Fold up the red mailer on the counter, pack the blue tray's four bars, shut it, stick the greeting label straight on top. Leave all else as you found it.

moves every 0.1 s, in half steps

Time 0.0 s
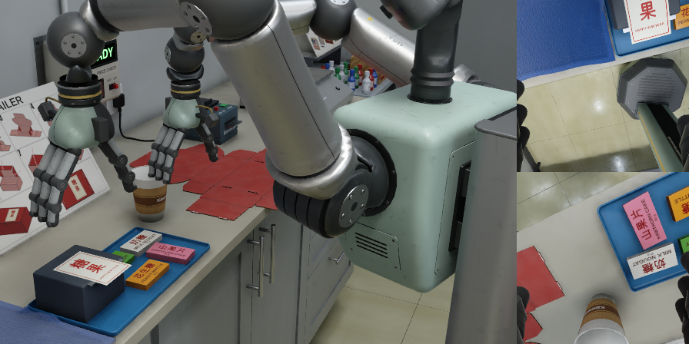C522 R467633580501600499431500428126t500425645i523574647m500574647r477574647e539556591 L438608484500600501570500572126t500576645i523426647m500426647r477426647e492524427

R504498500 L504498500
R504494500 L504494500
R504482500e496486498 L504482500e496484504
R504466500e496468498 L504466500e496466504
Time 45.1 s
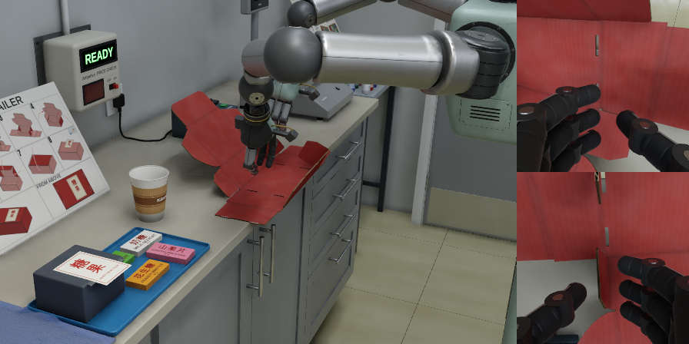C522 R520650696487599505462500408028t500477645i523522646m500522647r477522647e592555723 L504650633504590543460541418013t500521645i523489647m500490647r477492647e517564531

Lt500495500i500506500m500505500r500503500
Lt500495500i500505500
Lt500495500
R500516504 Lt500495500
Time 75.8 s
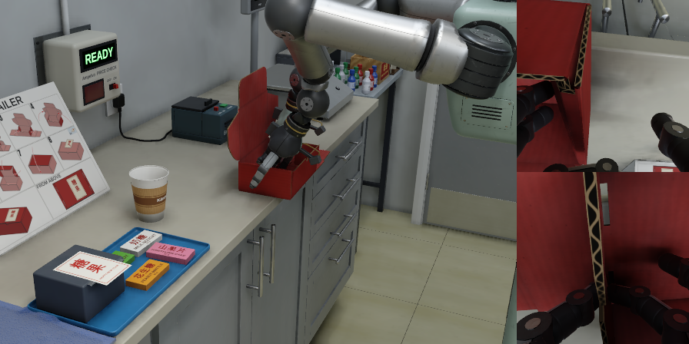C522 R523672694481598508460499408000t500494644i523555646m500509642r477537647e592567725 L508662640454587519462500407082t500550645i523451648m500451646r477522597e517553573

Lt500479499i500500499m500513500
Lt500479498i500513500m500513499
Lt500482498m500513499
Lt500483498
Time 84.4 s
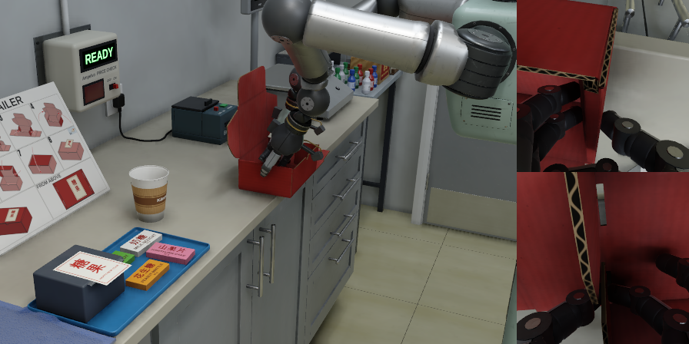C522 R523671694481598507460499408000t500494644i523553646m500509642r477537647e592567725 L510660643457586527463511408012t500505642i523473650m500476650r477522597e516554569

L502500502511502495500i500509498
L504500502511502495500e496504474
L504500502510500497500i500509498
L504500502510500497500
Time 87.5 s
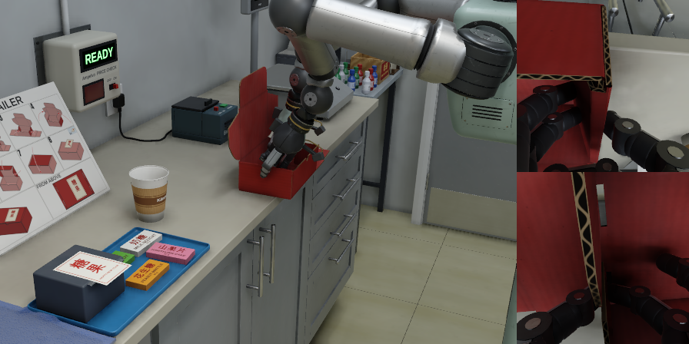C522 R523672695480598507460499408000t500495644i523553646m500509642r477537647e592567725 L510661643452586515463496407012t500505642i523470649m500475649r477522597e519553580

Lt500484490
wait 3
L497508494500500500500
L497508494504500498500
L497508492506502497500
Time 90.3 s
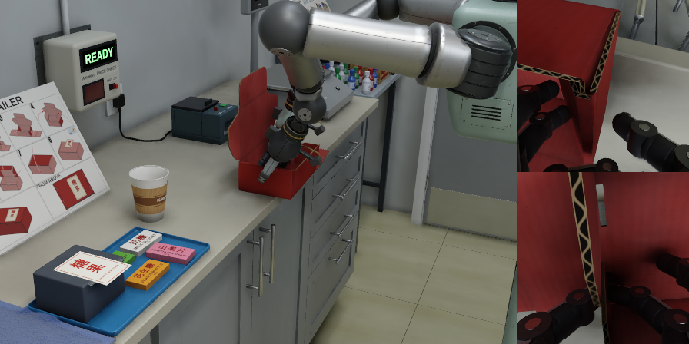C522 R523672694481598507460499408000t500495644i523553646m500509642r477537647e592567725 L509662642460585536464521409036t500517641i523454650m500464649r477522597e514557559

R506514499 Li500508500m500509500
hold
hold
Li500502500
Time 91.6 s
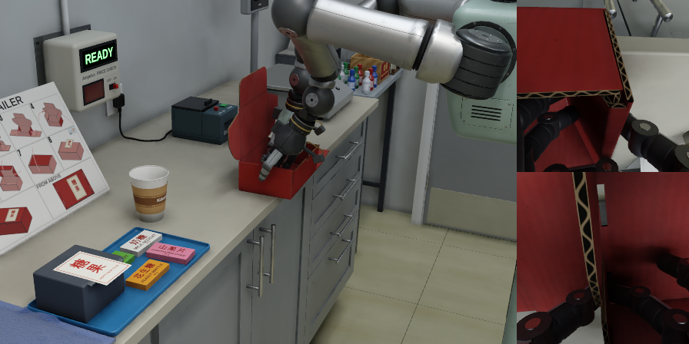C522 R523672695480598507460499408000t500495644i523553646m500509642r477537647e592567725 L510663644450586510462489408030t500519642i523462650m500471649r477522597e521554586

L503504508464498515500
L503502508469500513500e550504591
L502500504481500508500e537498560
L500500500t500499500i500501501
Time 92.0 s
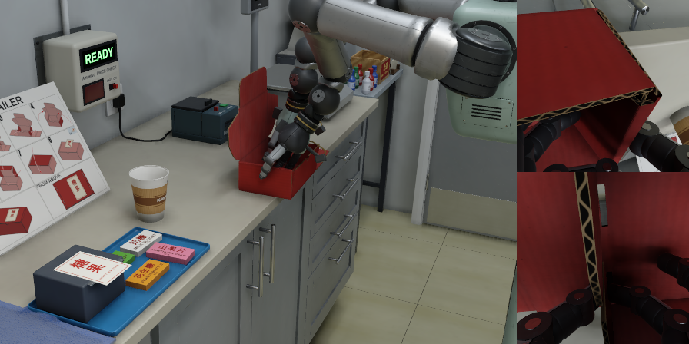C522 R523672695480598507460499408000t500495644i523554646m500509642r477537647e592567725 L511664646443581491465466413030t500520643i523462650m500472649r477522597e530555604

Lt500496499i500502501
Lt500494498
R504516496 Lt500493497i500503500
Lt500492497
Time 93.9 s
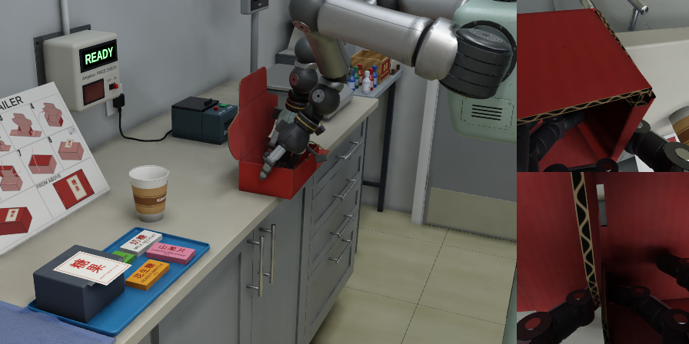C522 R523672695481598507460499408000t500495644i523553646m500509642r477537647e592567725 L511664645443582492465466413020t500514645i523467650m500476649r477522597e530555604

hold
Lm500512497
Li500510498
hold
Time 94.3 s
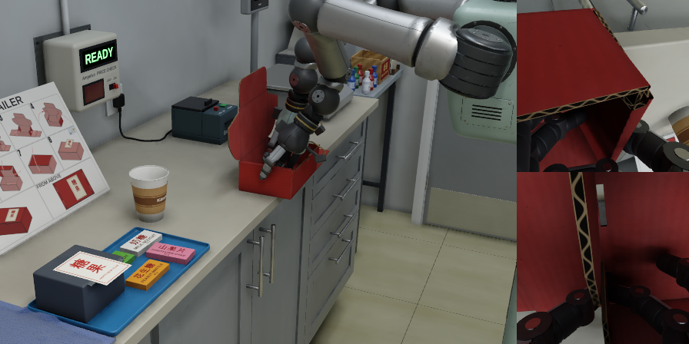C522 R523672694481598507460499408000t500495644i523553646m500509642r477537647e592567725 L511664645443582491465466413018t500514645i523469650m500478648r477522597e530555604

hold
hold
hold
Lt500488496i500509498m500509499
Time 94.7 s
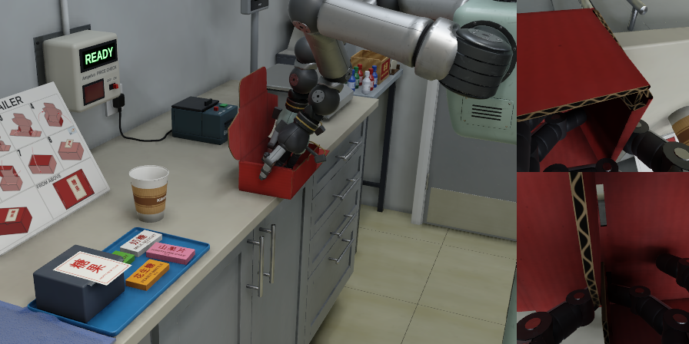C522 R523672694481598507460499408000t500495644i523553646m500509642r477537647e592567725 L511664645443581491465466413017t500513644i523470650m500478648r477522597e530555604

Lt500481491i500513498m500513496
Li500512498
Lm500512496
Li500510498
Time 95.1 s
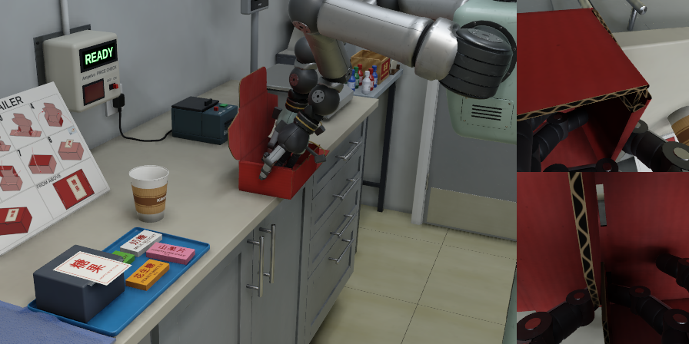C522 R523672694481598507460499408000t500494644i523553646m500509642r477537647e592567725 L511664645443581491465466413015t500513644i523472650m500480648r477522597e530555604

Li500509498
hold
hold
hold
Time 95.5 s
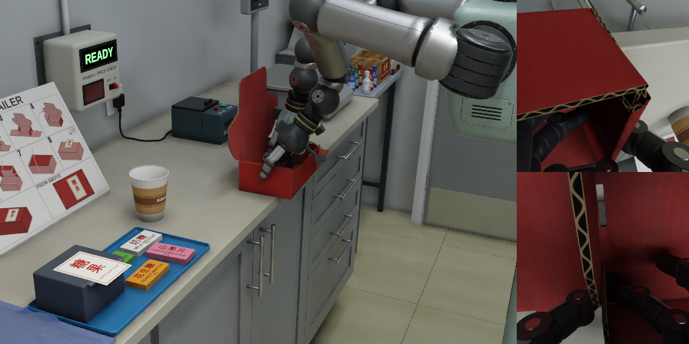C522 R523672694481598507460499408000t500494644i523553646m500509642r477537647e592567725 L511664645443581491465466413014t500512644i523473650m500480648r477522597e530555604

L502500502
Le507490507
L500502500
L500500498e509488509
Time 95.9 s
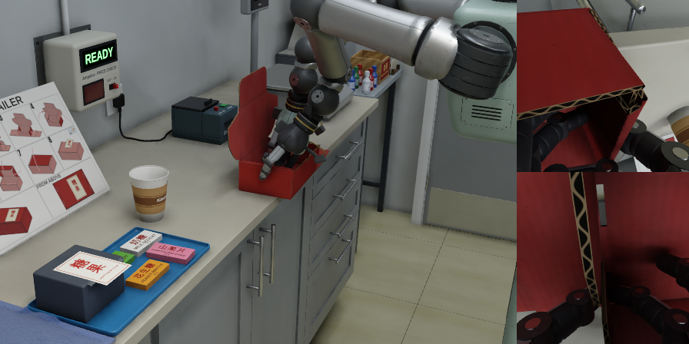C522 R523672695481598507460499408000t500495644i523553646m500509642r477537647e592567725 L510664645443581491465466413013t500511644i523473649m500480648r477522597e531554604

hold
hold
hold
Lt500484492i500511498m500513496
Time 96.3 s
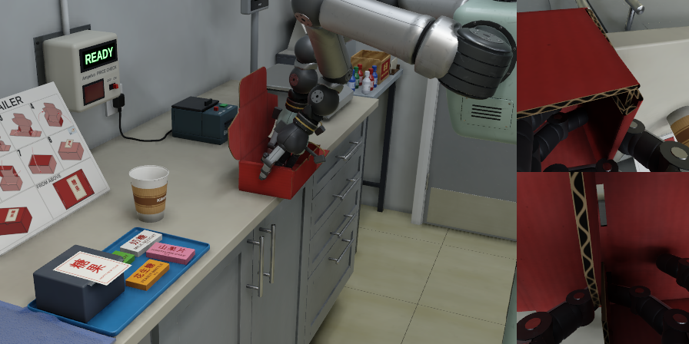C522 R523672695481598507460499408000t500495644i523553646m500509642r477537647e592567725 L510664644443581491465466413011t500509643i523473649m500480648r477522597e532552605

Lt500483491
Lm500512496
Li500508498
hold
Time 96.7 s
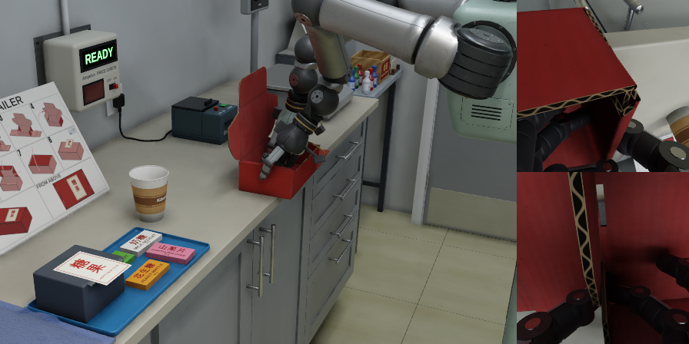C522 R523672694481598507460499408000t500494644i523553646m500509642r477537647e592567725 L510664644443581491465466413008t500508643i523477649m500483647r477522597e531552605

hold
Li500508499
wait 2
L504504504
L504506504
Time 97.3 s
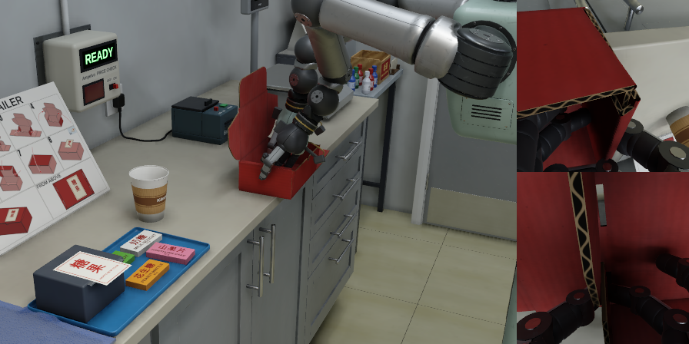C522 R523672694481598507460499408000t500494644i523553646m500509642r477537647e592567725 L510664644443581491465466413007t500508643i523478649m500483647r477522597e531552605

L504508502
L504510502
L502512502
R504516498 L502514502r500500502
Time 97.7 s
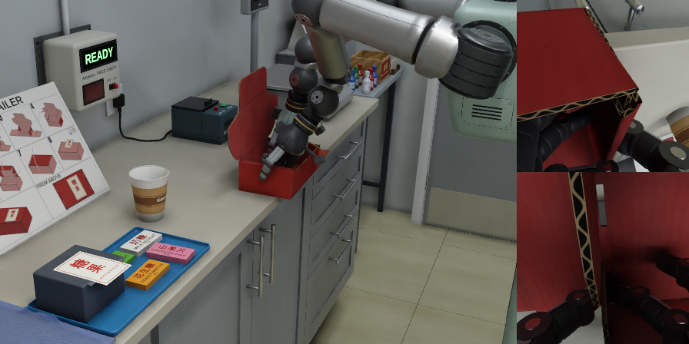C522 R523672694480598507460499408000t500494644i523553646m500509642r477537647e592567725 L510664644442581491465466413007t500508643i523478649m500483647r477522596e531552605

L502516502
L502518500r500500503
L502518500r500500504
L502520498r500499505
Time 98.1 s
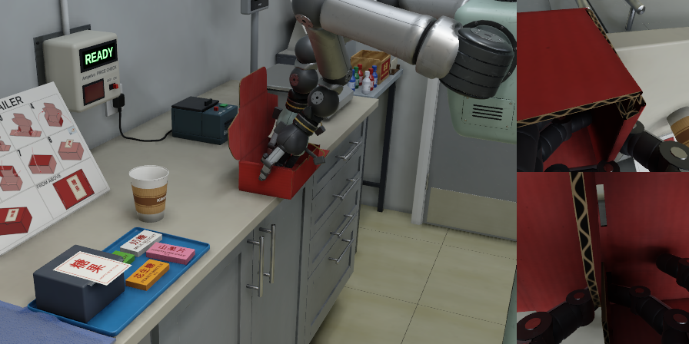C522 R523672695480598507460499408000t500495644i523553646m500509642r477537647e592567725 L510664644442581491465466413007t500509643i523479649m500484647r477522596e531553605

L502520498
hold
hold
L502522498
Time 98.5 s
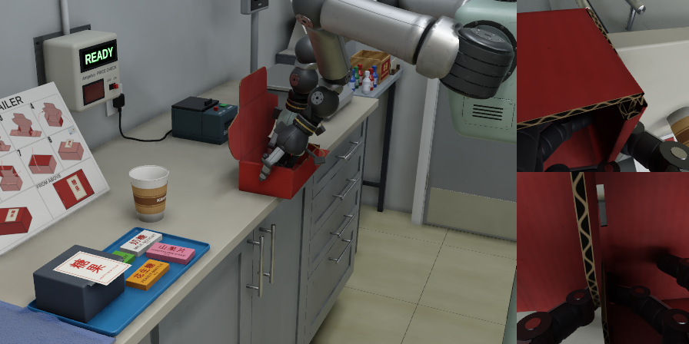C522 R523672695480598507460499408000t500495644i523553646m500509642r477537647e592567725 L510664644442581491465466413007t500509643i523479649m500484646r477523596e531553605

L502524498
L502524498
L502526498r500498502
L502528498r500497504
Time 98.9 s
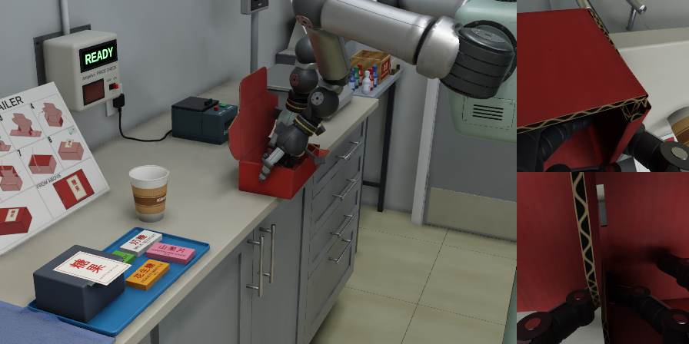C522 R523672695480598507460499408000t500494644i523553646m500509642r477537647e592567725 L510665644442581491465466413006t500509643i523480649m500485646r477523594e531553605

Lr500496507
L502528496r500496509
hold
hold
hold
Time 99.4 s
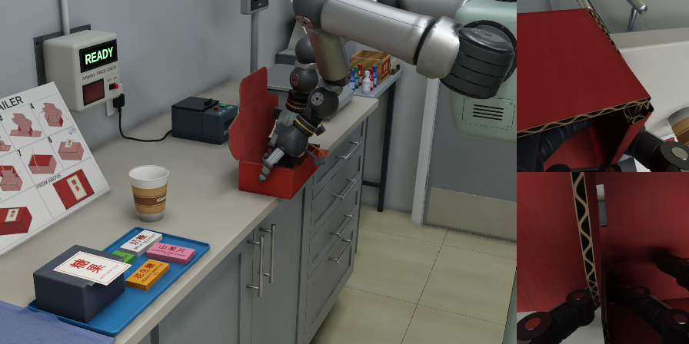C522 R523672695480598507460499408000t500494644i523553646m500509642r477537647e592568725 L510665645442581491465466413006t500510643i523480649m500486646r477523593e531554605

L502518496
L502510496
L502502496
L502496498
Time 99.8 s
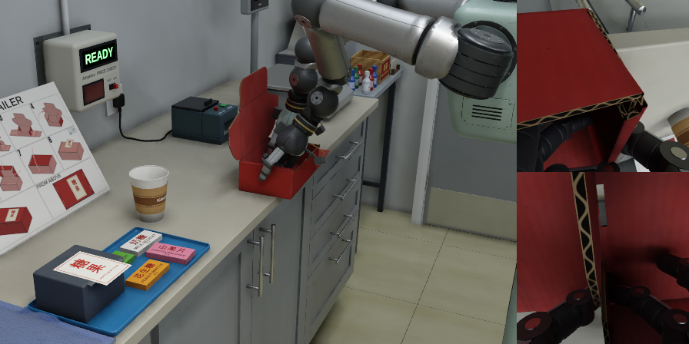C522 R523672695481598507460499408000t500495644i523553646m500509642r477537647e592567725 L510664644443582492465466413007t500509643i523479649m500484646r477522595e531553604

R508514497504502498500 L502496498498502500500r500499504
R510514497 L502498498498504500500i500508498m500509497r500500505
R513514495506502499500 L502498500500504500500
R515514493506504497500 L502498498500504500500
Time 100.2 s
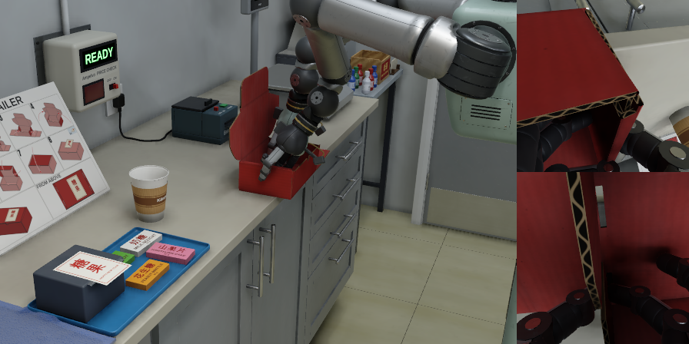C522 R524672694480598508458499409000t500495644i523553646m500510642r477537647e593567725 L510664644443582493463466413007t500509643i523479650m500484647r477523597e531552604

R517516494504504496500 L502498498500504500500r500499506
R514516495 L502498498500504500500m500510497r500498506
R513516495504502498500
hold
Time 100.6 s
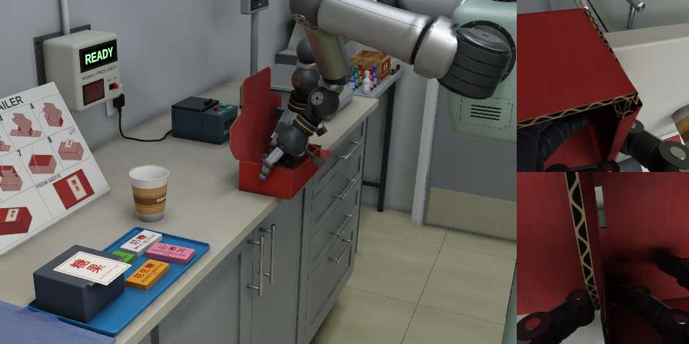C522 R524672694480598507456498410000t500495644i523553646m500510642r477537647e593568726 L510664644442581494461466414007t500509643i523478650m500484647r477523597e531552604

hold
R510514497
hold
hold
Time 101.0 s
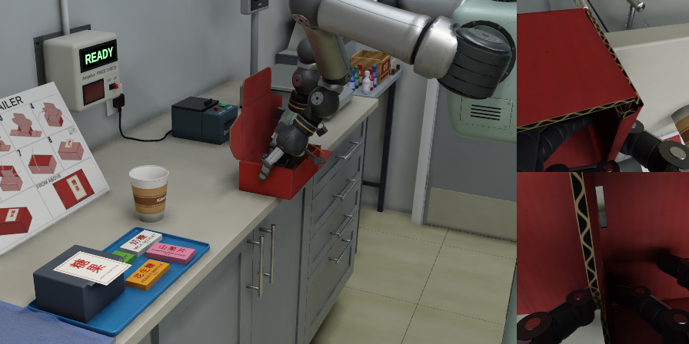C522 R525672694480598507456498410000t500495644i523554646m500510642r477537647e594568726 L510664644442581494461466414007t500509643i523479650m500484647r477523597e531552604

hold
Lt500487493i500506498m500507497r500499500
L502496500t500496498i500502499m500503499
L502494500t500501500i500499500m500499500
L502492500r500499502
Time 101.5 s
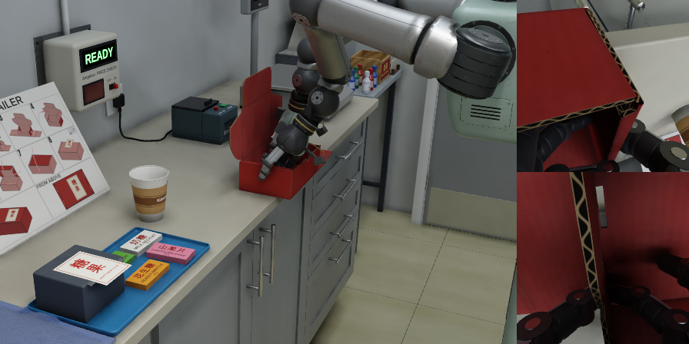C522 R525672694480598507456498410000t500495644i523554646m500510642r477537647e594568726 L510664644442581494461466414010t500511644i523478650m500483647r477522597e531552603

L504480502504498496500i500499500m500499500
L505470507511496491500t500500499i500498500m500499500
L504470504509496485500t500505499i500499499m500497500r500492519e485474462
L502472504506494476500t500509500i500499498m500494500r500479534e484474456
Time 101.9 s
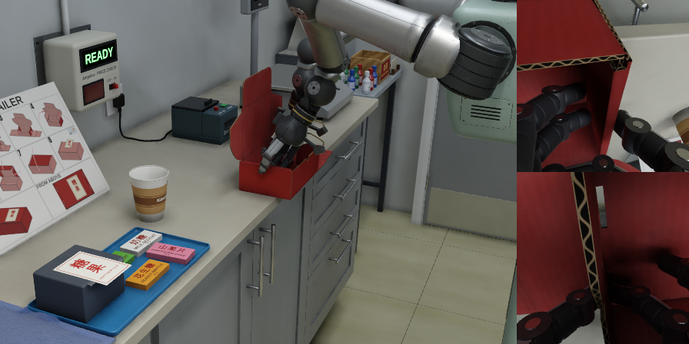C522 R525672694480598508456498410000t500495644i523554646m500510642r477537647e594568726 L511659645448585497461473412015t500515645i523477649m500482647r477520602e529547598

L502474502505494470500t500514500i500497498m500491500r500467538
L500476500505494470500t500517499i500494498m500489499r500462527
L498480500505494468500t500514500i500492499m500489500r500472515
L498482502503496468500t500511500i500490499m500489500r500476507
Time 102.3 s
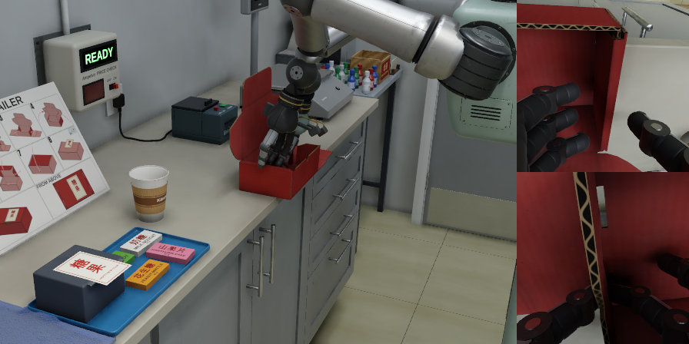C522 R525672694480598507456498410000t500495644i523554646m500510642r477537647e594568726 L511654646468595498460485409042t500531644i523472647m500471646r477482642e524544587

L500484504503496468500t500509500i500490500m500489500r500476504
L501486506503496468500t500506500m500493500
L503488508503498468500m500497500r500490501
L503490510503498470500r500498500
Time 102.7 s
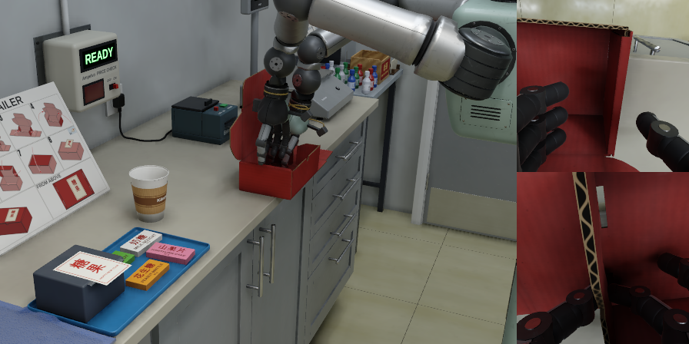C522 R525672694480598507456498410000t500495644i523554646m500510642r477537647e594568726 L511650648494600500460498408060t500539645i523462647m500461647r477460646e522545581

L504496504502498480500r500501500
L502498500r500502500
hold
hold
Lr500501500
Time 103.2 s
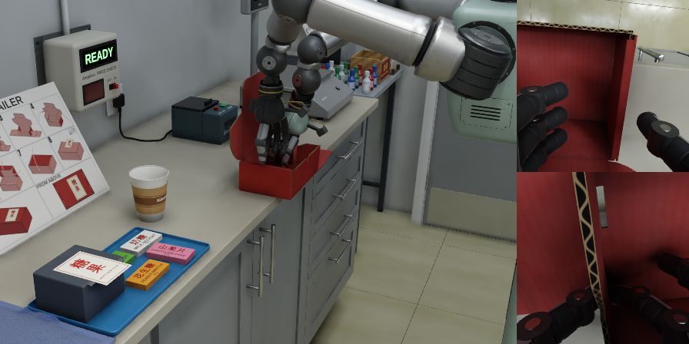C522 R525672694480598507456498410000t500495644i523554646m500510642r477537647e594568726 L512650649500600500460500408060t500539645i523462647m500461647r477461646e521547581

hold
L500500496
hold
L500500496
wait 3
Lm500501500
hold
hold
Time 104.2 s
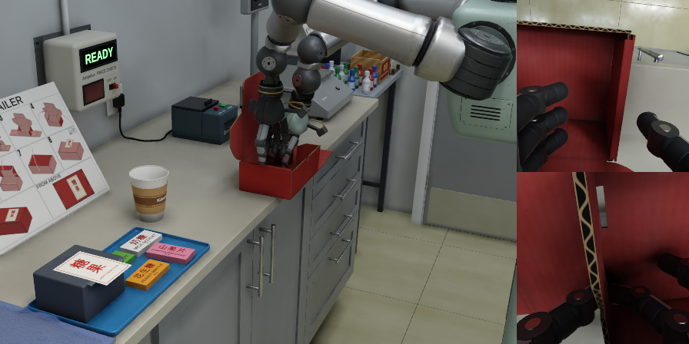C522 R525672694480598507456498410000t500495644i523554646m500510642r477537647e594568726 L511650648500600500461500408059t500539645i523462647m500462647r477462646e521547580

hold
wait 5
L502522498
L502544498e499522516
L502554498e498530520
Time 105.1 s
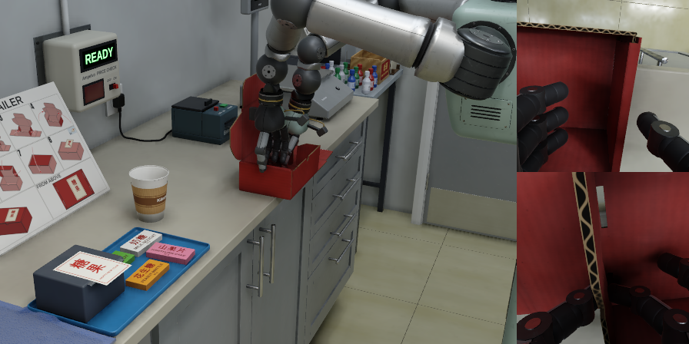C522 R525672694480598507456498410000t500495644i523554646m500510642r477537647e594568726 L512655648500600500461500408059t500539645i523462647m500462647r477462646e521549582

L502554498
L502554498
L502550498500502500500
L502544498
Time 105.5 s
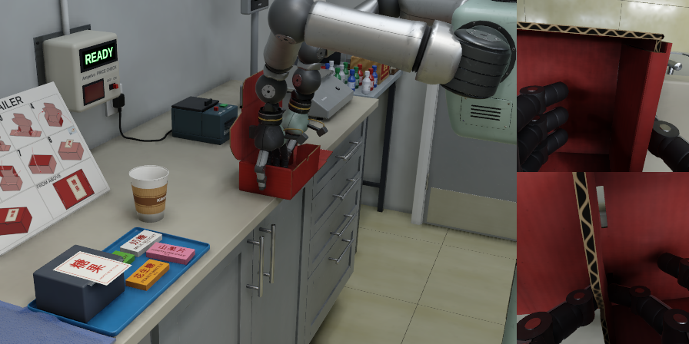C522 R525672694480598507456498410000t500495644i523554646m500510642r477537647e594568726 L512668649501600500460500408059t500539645i523462647m500462647r477462646e520557584

L502536498
L500526498
L502518498
L500518496
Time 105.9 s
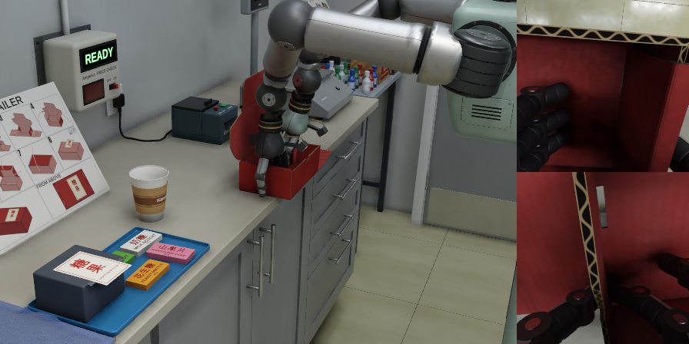C522 R525672694480598508456498410000t500495644i523554646m500510642r477537647e593568726 L512672649501600501460502408058t500539645i523464646m500464646r477463646e519560585

Li500498501m500498501r500499501
Li500496502m500496502r500498502
Lr500499502
Rt500499500i500500501m500489496 Li500495502
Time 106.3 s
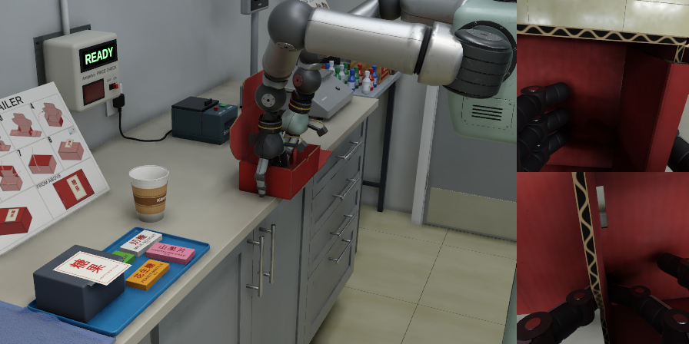C522 R525672694480598508456498410000t500495644i523554646m500510642r477537647e593568726 L512672649501600502460503409058t500539645i523463647m500463647r477463647e519561584

R506508497t500499500i500500501m500496499 Li500494501m500495501r500498501
R506500497i500501500m500501500
R506494497r500501500
R504484496t500501499i500502500m500502500r500502500
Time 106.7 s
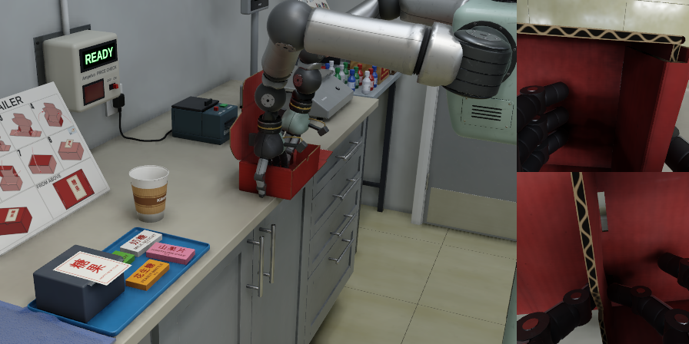C522 R526671694481598509456500410001t500492644i523555646m500511642r477538647e593567725 L512672649501600503459503409059t500539645i523462647m500463647r477462647e519560583

R506458497
R511434495t500498500i500504500m500503500r500504500
R514426495t500490500i500506500m500510502r500507500e514454505
R516430501498498500500t500486501i500505500m500514503r500506500e523456512
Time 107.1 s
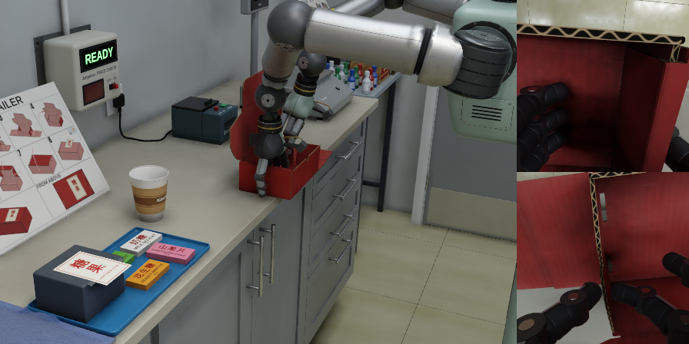C522 R528657693481598509457500410012t500487644i523560647m500517644r477543647e595560727 L512672649501600503459503409059t500539645i523462647m500462647r477462647e519561584

R516438522493496505500t500485501i500501500m500513503r500503500e545468530
R516446542491494511500t500486501m500509502r500499500
R513456559487492513500t500488500i500497500m500505501r500498500
R506464565485490515500i500497500m500503501r500497500
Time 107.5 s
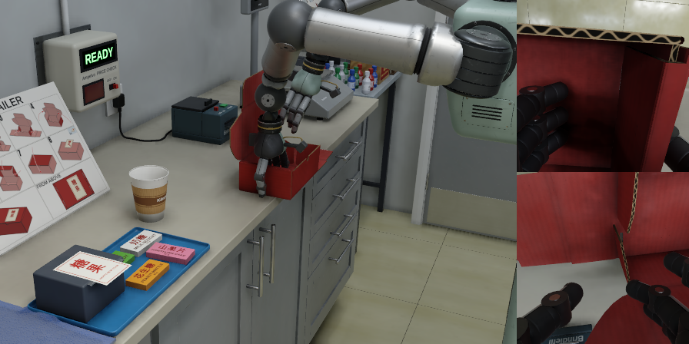C522 R531646702473596500462489408039t500472645i523559646m500528646r477543647e610555736 L512672649501600503460503409059t500539645i523462647m500462647r477462647e519560584

R491476555489492511500i500497500r500497500
R476486542493496507500i500497500r500497500
R461492529i500497500m500501500r500497500 L502518496494498501500
R458496518i500497500r500497500
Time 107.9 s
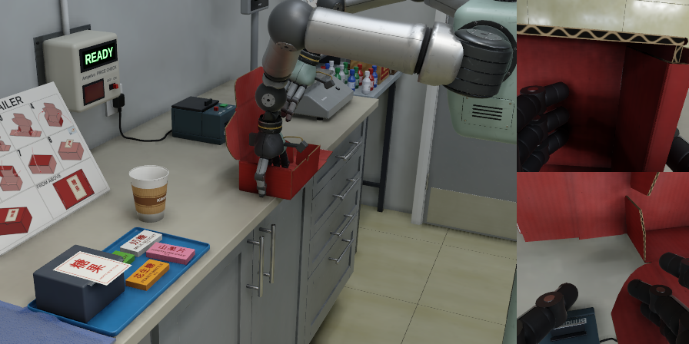C522 R526643711468595495465483408043t500469645i523556646m500529647r477541647e616556739 L512672649501600502460502408059t500539645i523463647m500463647r477462647e519560584

R473498510i500497500r500497500
Ri500497500r500497500
Ri500497500
R500500500i500497500
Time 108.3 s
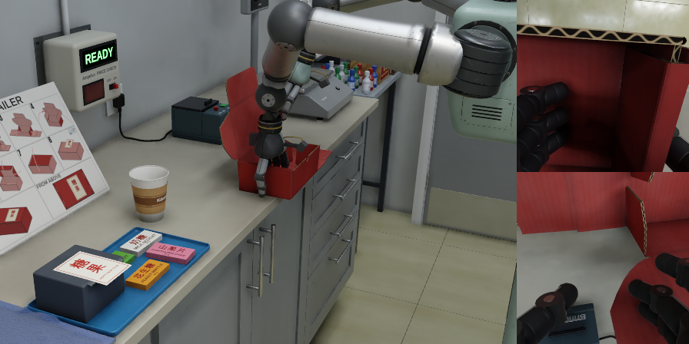C522 R523643712468595495465483408044t500469645i523552646m500530647r477539647e614557738 L512672649501600502460503408059t500539645i523462647m500463647r477462647e519560584

Ri500497500
Ri500497500
Ri500497500
Ri500497500
Ri500496500
hold
Ri500497500
R518502496t500492500i500505500m500508500r500507500
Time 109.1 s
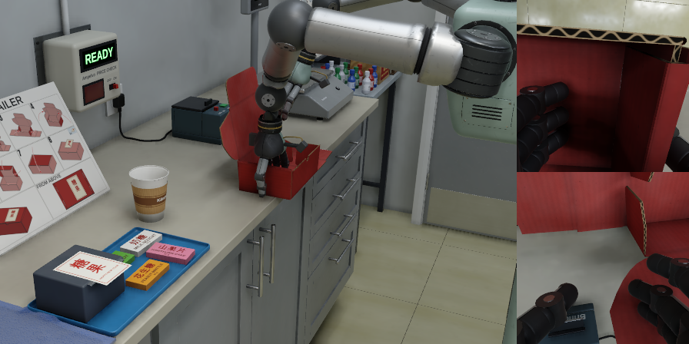C522 R523643712468594495465483408044t500469645i523545646m500530647r477538647e614557738 L512672649501600502460503408059t500539645i523462647m500463647r477462647e519560584

R551508489t500489500i500509500m500511500r500513499
R577514489500500502500t500486500i500512500m500513500r500518499e560506526
R587522496501500506500t500487500i500512500m500512500r500514500e576512529
R588530504501498510500t500489500i500510500m500510500e592526531
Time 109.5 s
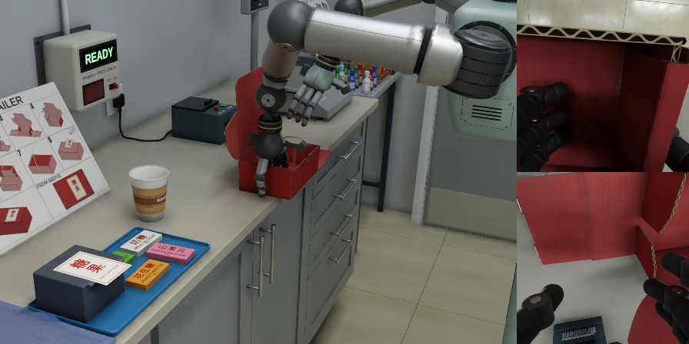C522 R540647710464593496466483408073t500454645i523559647m500545647r477556647e627558744 L512672649501600502460503408059t500539645i523462647m500463647r477462647e519561584

R589538512499498514500i500505500r500502500e608536528
R581540516497506516500i500501500r500499500
R571536513493514515500i500499500r500498500
R558532505485526513500t500498500i500498500r500498500
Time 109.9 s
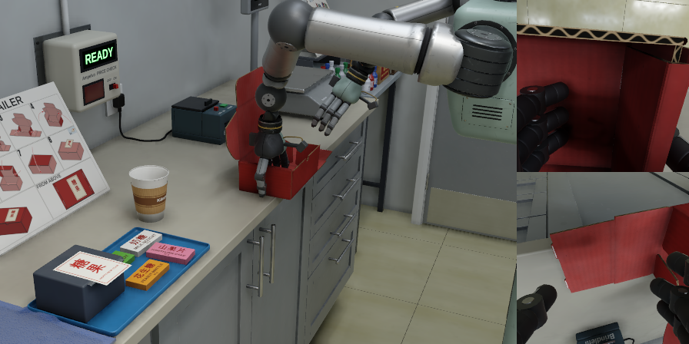C522 R557654713454588495462475411082t500450645i523562647m500549647r477556647e651567748 L512672649501600502460502408059t500539645i523463647m500463647r477462647e519561584

R542526498477538510500i500497500r500497500
R531522493473546508500i500497500r500497500
R527520492469550507500i500497500r500497500
R527518490467552507500i500497500r500497500
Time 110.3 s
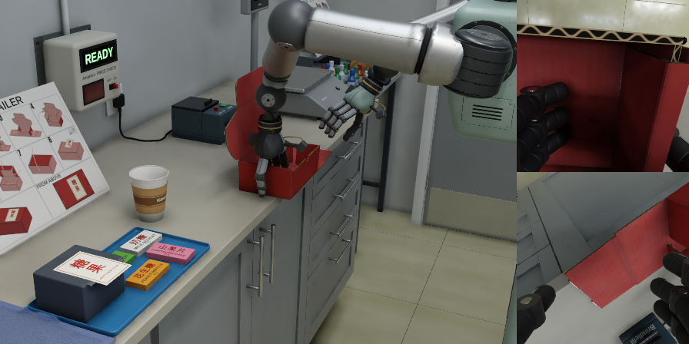C522 R564659712446584495436455438083t500449645i523558647m500549647r477553646e665572747 L512672649501600502460502408059t500539645i523463647m500463647r477462647e519561584

R527518490469550507500i500497500r500497500
R525518490469550507500i500497500
R525518488467552507500i500497500
R525518490467552507500i500497500
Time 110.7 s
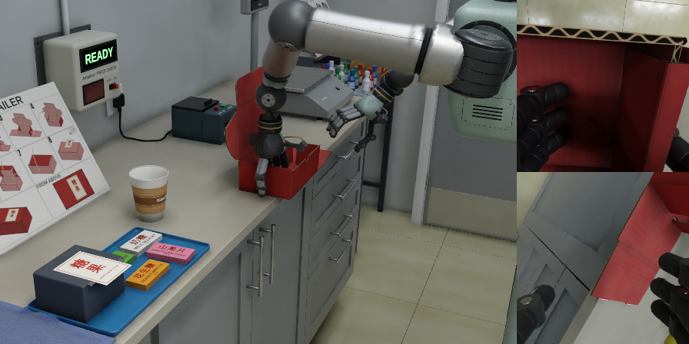C522 R569663710441581497422443474084t500448645i523555646m500549647r477551646e674575745 L512672649501600502460502408059t500539645i523463647m500463647r477462647e519561584

R525518488469552507500i500497500
R525518490469552507500i500497500
R525520488469550507500i500497500
R521514492477538506500i500497500
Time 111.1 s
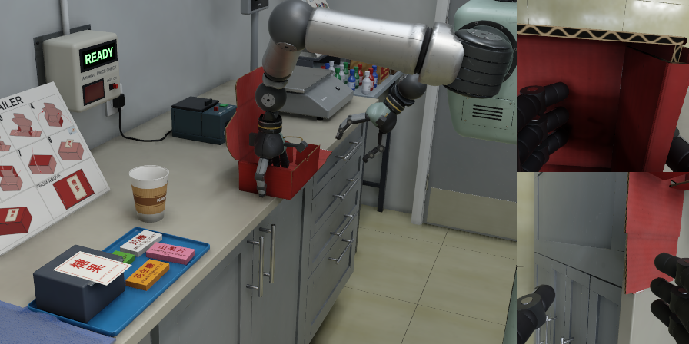C522 R574667708437578502424438520084t500448645i523552646m500549647r477551646e679577744 L512672649501600502460502408059t500539645i523463647m500463647r477462647e519561584

R509506495490518503500
hold
R498500500500500500500
hold
Rt500499500i500501500m500502500r500487500
